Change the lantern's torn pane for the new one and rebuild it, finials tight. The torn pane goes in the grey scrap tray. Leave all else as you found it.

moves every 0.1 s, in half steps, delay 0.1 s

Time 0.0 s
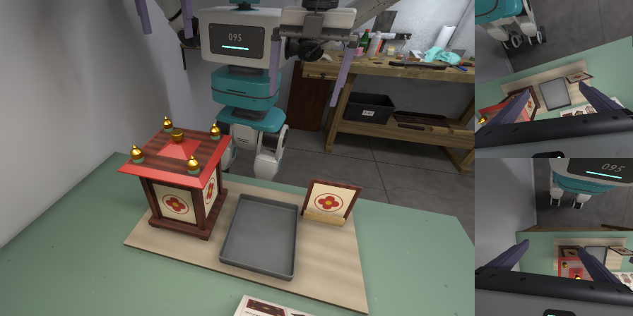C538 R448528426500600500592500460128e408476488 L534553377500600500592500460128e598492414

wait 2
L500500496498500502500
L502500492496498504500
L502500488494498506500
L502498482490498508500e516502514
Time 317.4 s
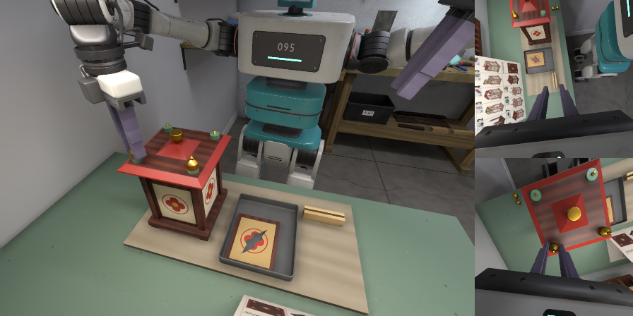C538 R442572349500600500558500419025e428516422 L570538351470595508525500597028e648510379

R500500500499618498500e502486503
R500500500499618498500
R498500501498620501500
R498500501498620501500
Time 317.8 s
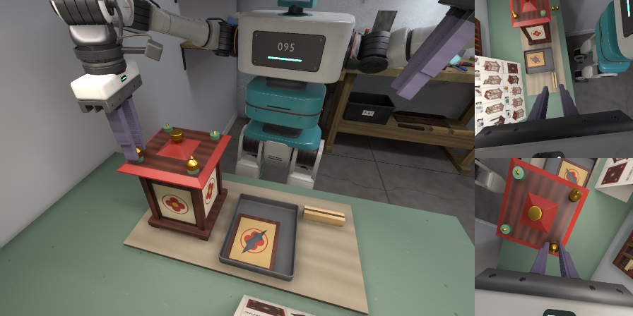C538 R442573349500600500474500404025e429514422 L570538351470595508525500597028e648509379

R498500501500618500500
R498500501500618500500
R498500501498618501500e504484502
R498500501500620500500
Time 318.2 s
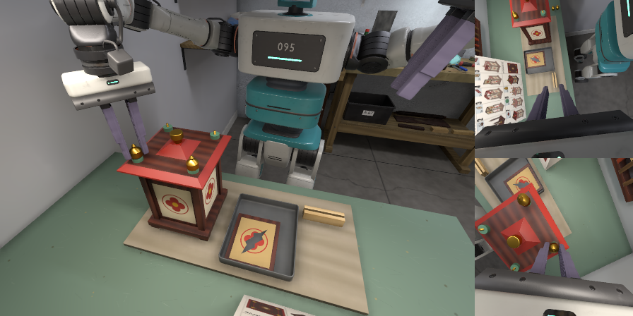C538 R442573349500600500408500460025e429512423 L570538351470595508525500597028e648509379

R498500501500620500500
R498500501500618500500
R498500501500618500500
R500500500500620500500e508482502
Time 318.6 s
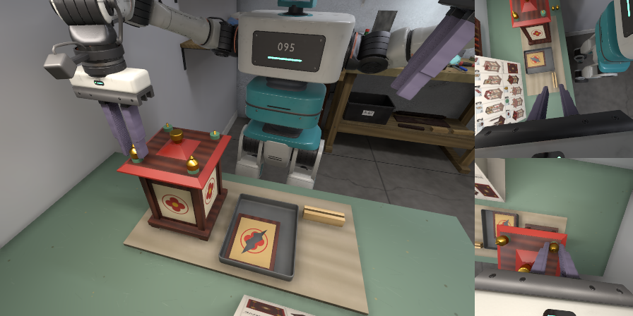C538 R442573349500600500411500546025e430510423 L570538351470595508525500597028e648509379

R500500500500620500500
R500500500500618500500
R500500500500618500500
R500500500500618500500
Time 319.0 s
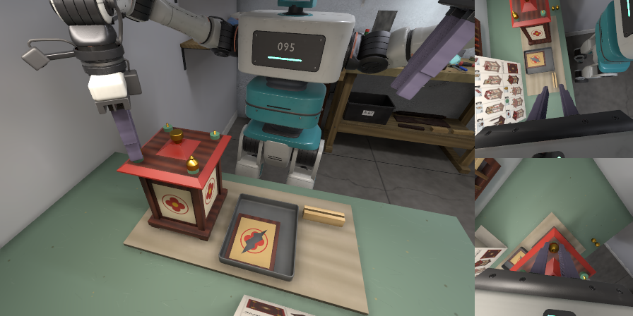C538 R442573349500600500470500595025e431507423 L570538351470595508525500597028e648509379

R500500500500618500500
R500500500500612500510
R500500500500582500508e510484501
R500500500500544500500
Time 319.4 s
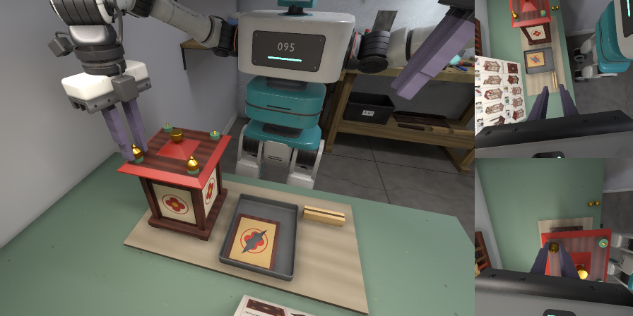C538 R442573349500600500554500584025e433505423 L570538351470595508525500597028e648509379

R500500500500518500500
hold
hold
hold
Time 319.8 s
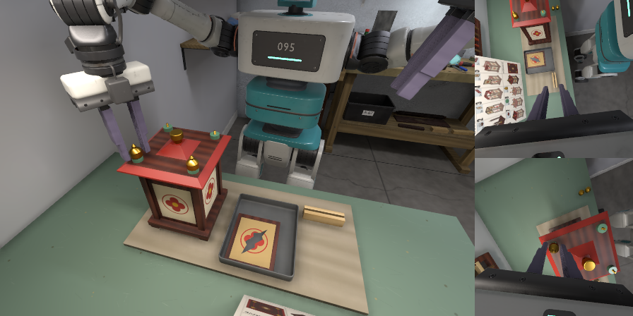C538 R442573349500600500570500571033e434503423 L570538351470595508525500597028e648509379

hold
R500500500500466500500
R500500500500430500500
R500500500500406500500
R500500500500390500500
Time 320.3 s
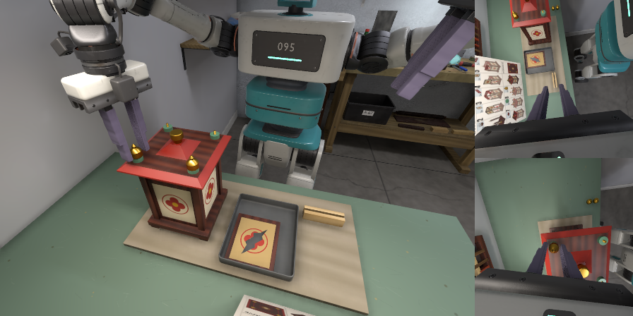C538 R442573349500600500533500594033e433505423 L570538351470595508525500597028e648509379

R498500501500382500500
R498500501500382500500
R500502500500382500500
R502500499500382500500e497508499
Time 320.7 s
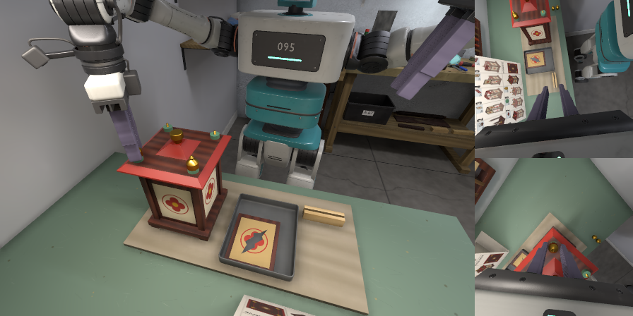C538 R442573349500600500447500585033e431509423 L570538351470595508525500597028e648509379

R500500500500382500500
R500500500500380500500
R500502500500382500500
R500500500500382500500
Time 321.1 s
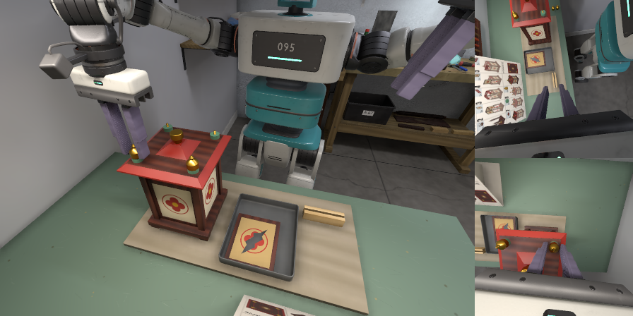C538 R442573349500600500401500512033e430511423 L570538351470595508525500597028e648510379

R500500500500382500500
R500500500500380500500e497506499
R500500500500380500500
R500498500500382500500
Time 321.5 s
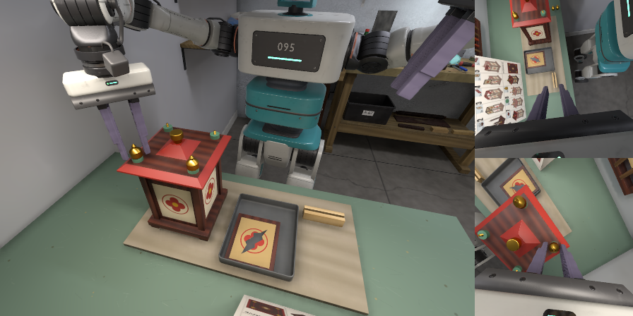C538 R442573349500600500429500430033e429513423 L570538351470595508525500597028e648509379

R500500500500382500500
R500502500500382500500
R500502500500382500500
R500500500501382502500e501502497
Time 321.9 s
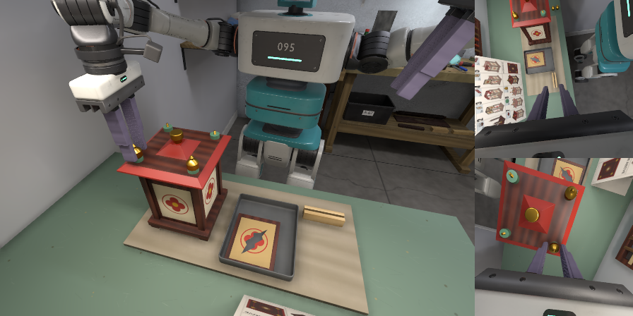C538 R442573349500600499510499400033e428516422 L570538351470595508525500597028e648509379

R500500500501382502500
R500500500500380500500
R500500500502380499500
R500500500501388502486
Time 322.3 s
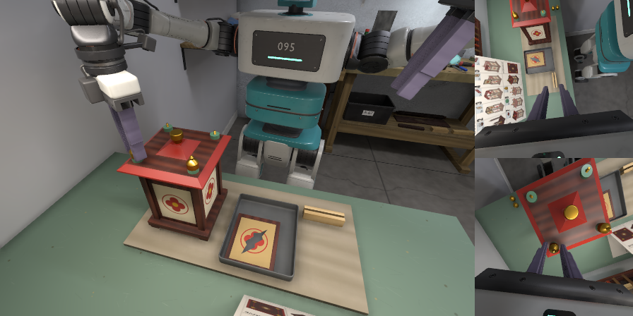C538 R442573349501600500584499446033e427517422 L570538351470595508525500597028e648509379

R500500500501420502500
R500500500500462500500
R500500500500516500500
R500500500500560500500e502490503
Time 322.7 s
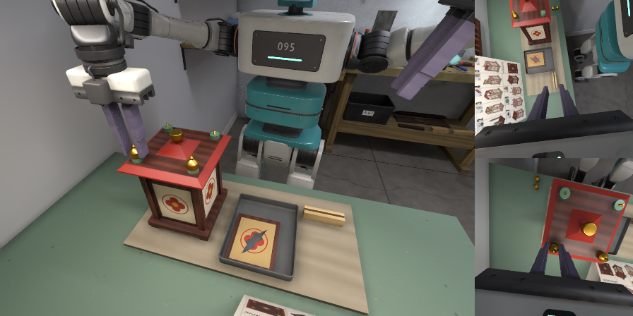C538 R442573349500600500596500473025e427518421 L570538351470595508525500597028e648509379

R500500500500592500500
R500500500500612500500
R500500500500618500500
R500500500500618500500
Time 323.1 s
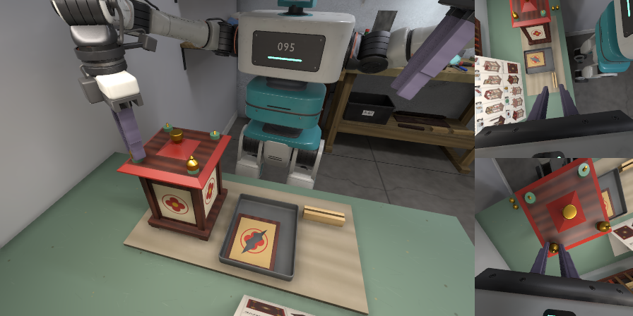C538 R442573349500600500549500413025e428516422 L570538351470595508525500597028e648509379

R500500500498618501500
R498500501498620501500e501484506
R498500501500620500500
R498500501500618500500
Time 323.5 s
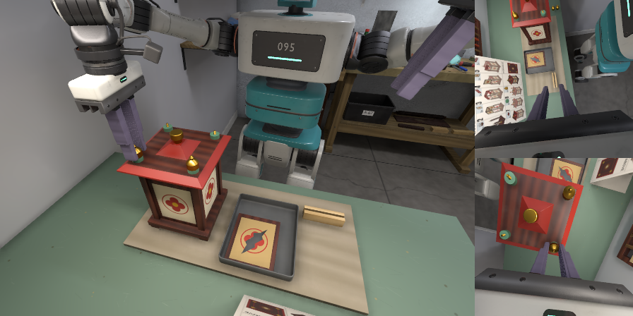C538 R442573349500600500463500407025e429514422 L570538351470595508525500597028e648509379

R498500501498618501500
R498500501498618501500
R498500501498620501500
R498500501500620500500e505486504
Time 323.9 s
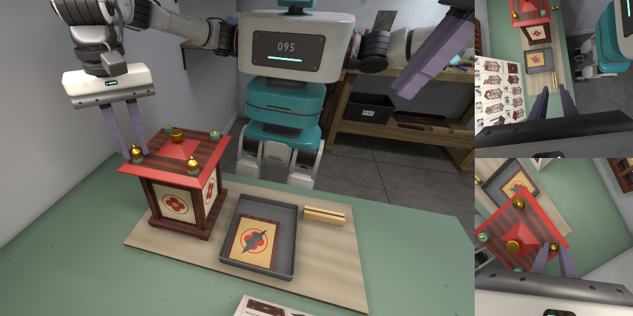C538 R442573349500600500404500471025e429513422 L570538351470595508525500597028e648509379

R498500501500618500500
R499500503500618500500
R499500503500620500500
R501500502500620500500
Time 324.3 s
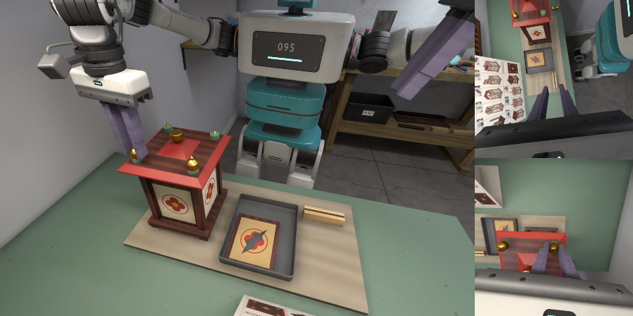C538 R442573349500600500417500556025e430510423 L570538351470595508525500597028e648510379

R501500502500618500500e508482502
R501500502500618500500
R501500502500618500500
R500500500500618500500
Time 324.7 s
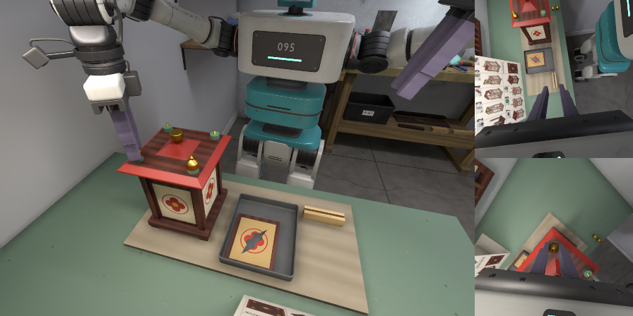C538 R442573349500600500492500600025e432507423 L570538351470595508525500597028e648509379

R500500500500618500500
R500500500500612500510
R500500500500582500508
R500500500500540500500
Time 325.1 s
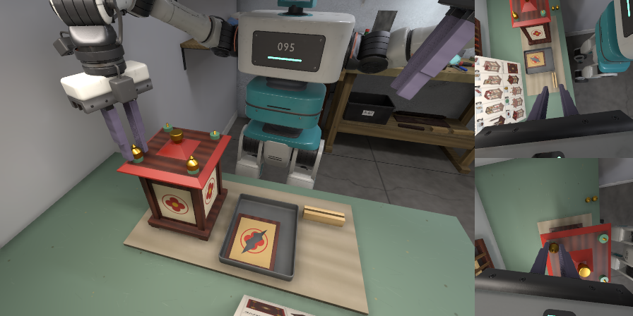C538 R442573349500600500564500577025e433504423 L570538351470595508525500597028e648509379

R500500500500484500500
R500500500500438500500
R500500500500408500500e496506500
R500500500500390500500
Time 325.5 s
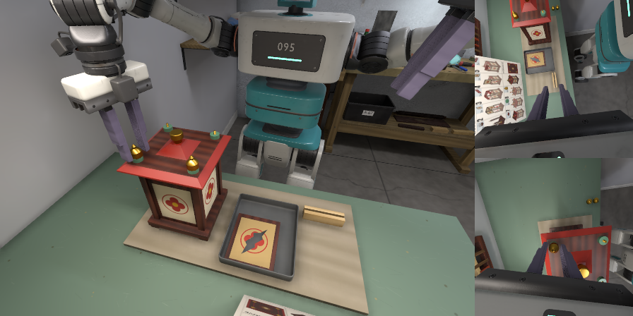C538 R442573349500600500533500594033e432505423 L570538351470595508525500597028e648509379

R500500500500382500500
R498502501500382500500
R500500500500382500500
R502500499500380500500
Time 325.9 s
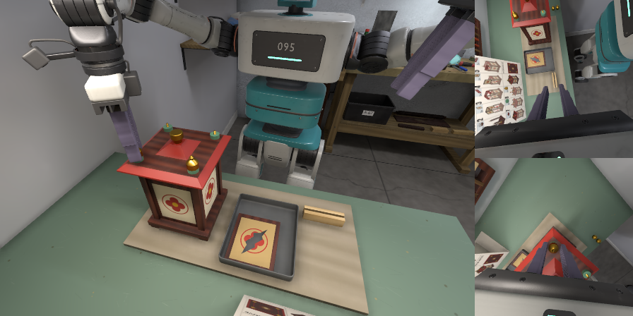C538 R442573349500600500448500585033e431509423 L570538351470595508525500597028e648509379

R500500500500380500500
R500500500500382500500e497506499
R500500500500382500500
R500500500500382500500
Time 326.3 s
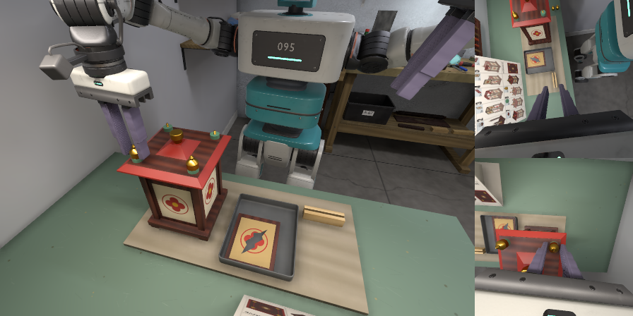C538 R442573349500600500401500512033e430511423 L570538351470595508525500597028e648509379

R500502500500382500500
R500500500500382500500
R500500500500380500500
R500500500500380500500e499504498
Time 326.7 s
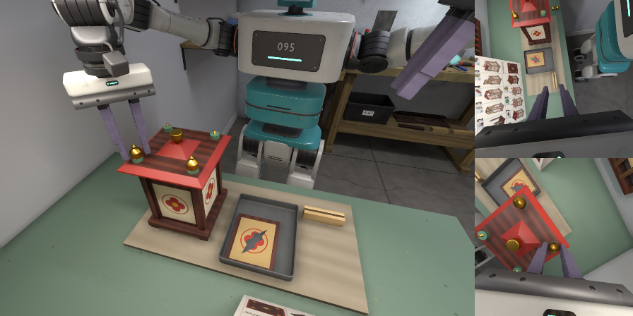C538 R442573349500600500429500430033e428514422 L570538351470595508525500597028e648509379

R500500500500382500500
R500500500500382500500
R500500500501382502500
R500500500501382502500
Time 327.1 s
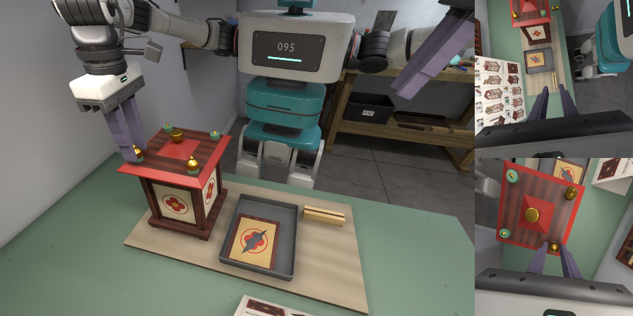C538 R442573349500600499510500400033e428516422 L570538351470595508525500597028e648509379

R500500500502382499500
R500500500502382499500
R500500500500380500500e499502498
R500500500500386500486
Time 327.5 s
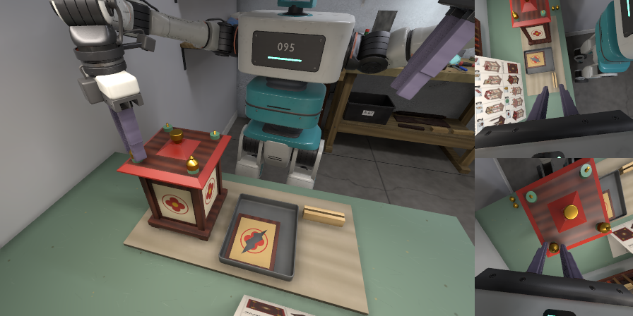C538 R442573349500600500584500445033e428517422 L570538351470595508525500597028e648509379

R500500500500420500500
R500502500501458502500
R500502500501482502500
hold
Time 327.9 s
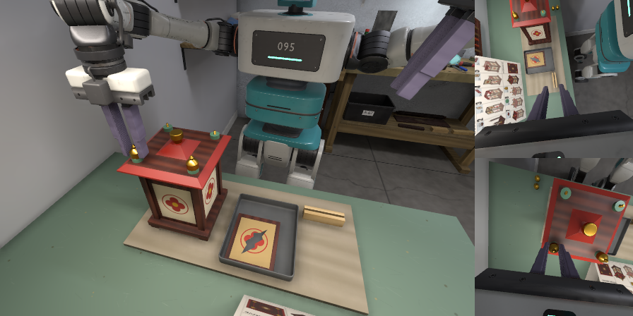C538 R442573349500600500599500483025e428518421 L570538351470595508525500597028e648509379

hold
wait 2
R500500500500534500500
R500500500500570500500
R500502500500594500500
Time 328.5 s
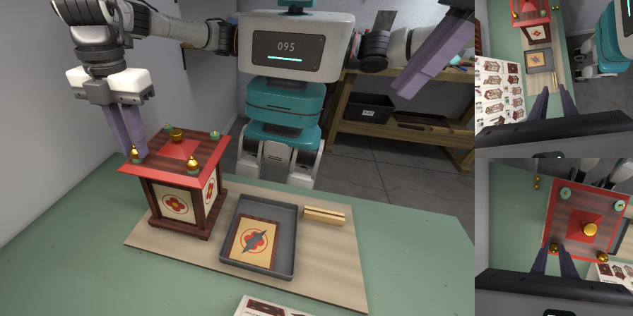C538 R442573349500600500594500466025e428518421 L570538351470595508525500597028e648509379

R500502500500610500500
R500502500500618500500e502488503
R500502500500618500500
R500502500500618500500
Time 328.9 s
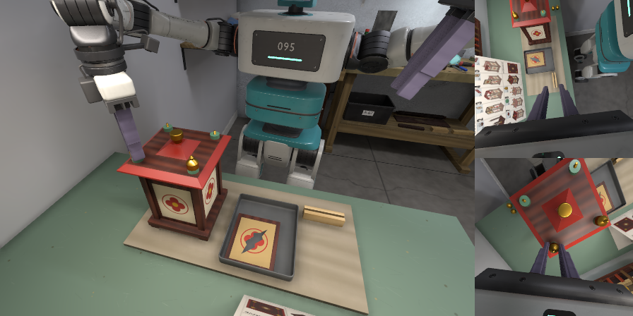C538 R442573349500600500539500408025e428516422 L570538351470595508525500597028e648509379

R500502500498620501500
R500502500498620501500
R500502500500618500500e505486501
R500500500500618500500
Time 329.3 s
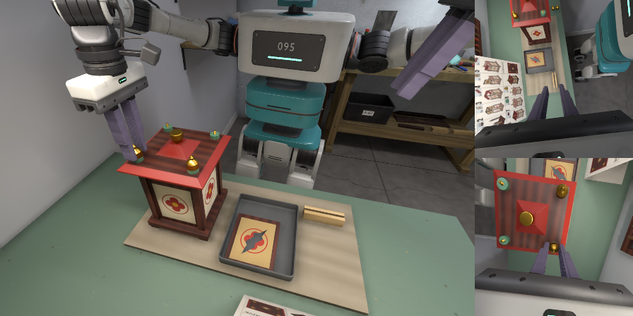C538 R442573349500600500463500407025e428515422 L570538351470595508525500597028e648509379

R500502500500618500500
R498502501500618500500
R498502501498620501500
R500500500498620501500
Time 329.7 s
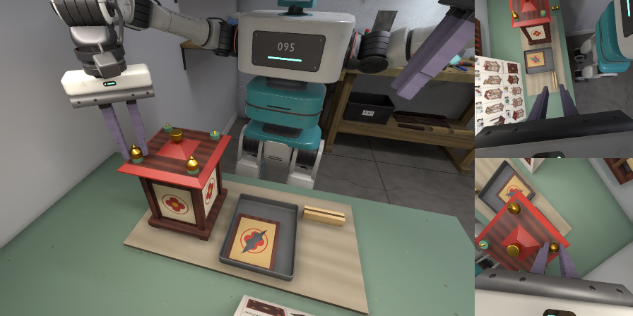C538 R442573349500600500402500481025e429512423 L570538351470595508525500597028e648509379

R500500500500618500500e507484503
R500500500500618500500
R500500500500620500500
R500500500500620500500
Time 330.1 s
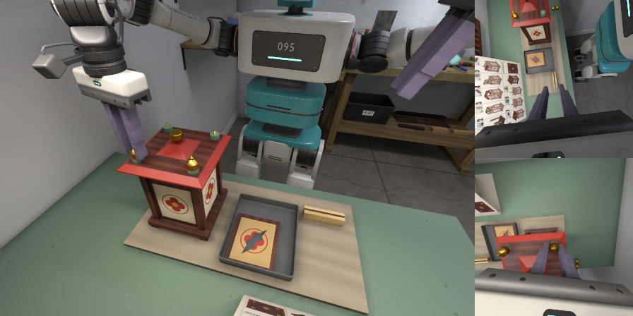C538 R442573349500600500424500565025e431509423 L570538351470595508525500597028e648509379

R500500500500618500500
R500500500500618500500
R500500500500618500500e509482504
R500500500498618501500
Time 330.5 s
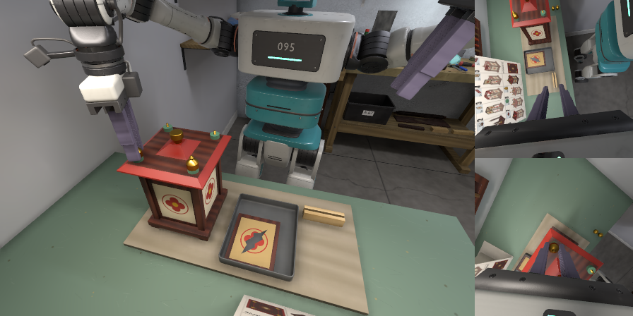C538 R442573349500600500503500600025e432506423 L570538351470595508525500597028e648509379

R500500500498612501510
R500500500500582500508
R500500500500540500500
R500500500500484500500
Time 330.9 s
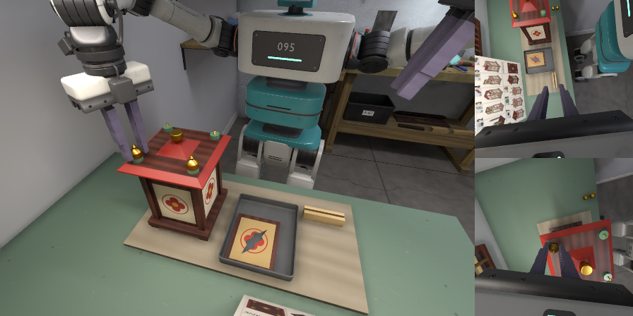C538 R442573349500600500567500574035e433504423 L570538351470595508525500597028e648509379

R500500500500438500500
R500500500500408500500
R498500501500390500500
R500500500500382500500
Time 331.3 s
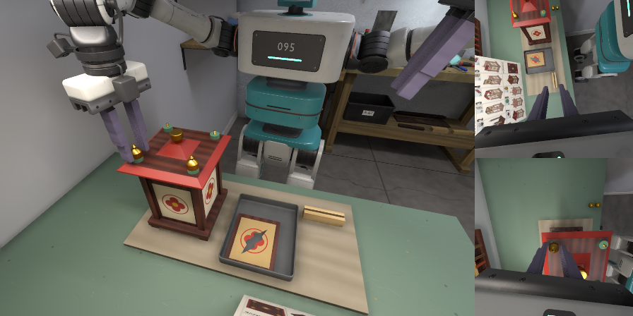C538 R442573349500600500523500597033e432507423 L570538351470595508525500597028e648509379

R500502500500380500500e495510499
R500500500500382500500
R500500500500382500500
R500500500500382500500
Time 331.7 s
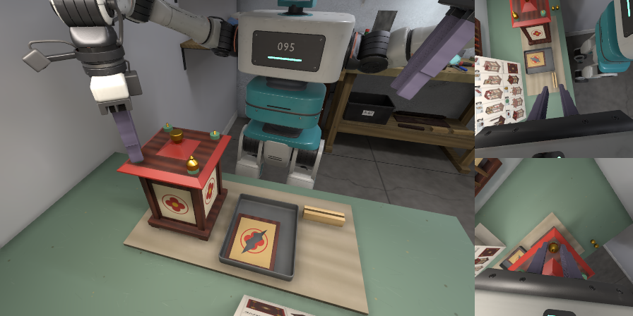C538 R442573349500600500438500579033e430509423 L570538351470595508525500597028e648509379

R500500500500382500500
R500500500500380500500
R500500500500380500500e497506499
R500500500500382500500
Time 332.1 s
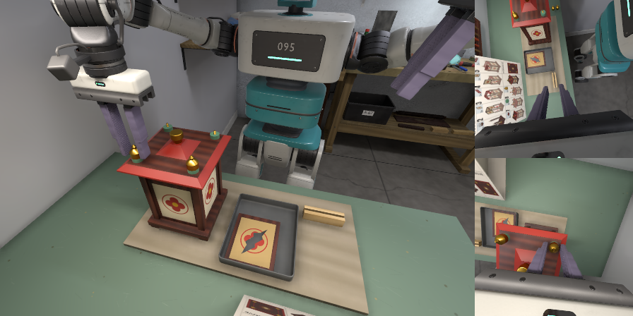C538 R442573349500600500400500501033e429512423 L570538351470595508525500597028e648509379

R500500500500382500500
R500502500500382500500
R502500499500382500500
R500500500501382502500
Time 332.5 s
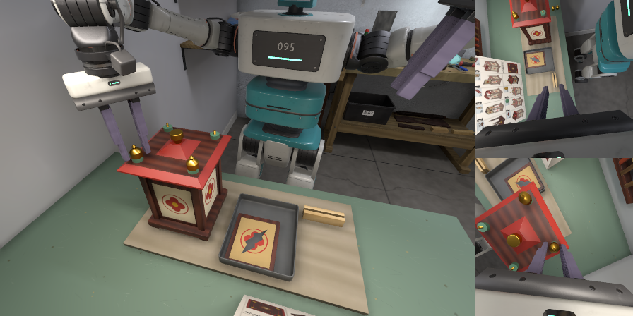C538 R442573349500600499436500423033e428514422 L570538351470595508525500597028e648509379

R500500500501380502500
R500500500502380499500e501504497
R500502500502382499500
R500500500500382500500
